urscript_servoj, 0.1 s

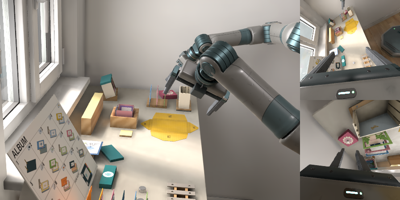R joints 112 113 -123 107 48 -58 -119, 381 -809 106, 40 -45 -80, 78 63 4, 46. L joints 71 29 -44 87 -77 89 -70, 655 56 339, -7 -73 -68, -84 41 -36, 128. Torso joints 667. Base. Camera 1132 1141 784, -29 -89 -36, -95 29 6
servoj([1.9611, 1.9707, -2.1388, 1.8692, 0.8292, -1.0072, -2.0833]) # right
rq_move(163) # right
servoj([1.2434, 0.5047, -0.7750, 1.5155, -1.3497, 1.5530, -1.2213]) # left
rq_move(0) # left
set_torso([0.667])
set_base([0.000, 0.000, 0.0000])

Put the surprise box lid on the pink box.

servoj([1.9787, 1.9894, -2.2620, 1.8168, 0.7049, -0.8386, -2.0972]) # right
servoj([1.2430, 0.5044, -0.7755, 1.5142, -1.3503, 1.5527, -1.2227]) # left
set_base([0.000, 0.000, -0.0001])
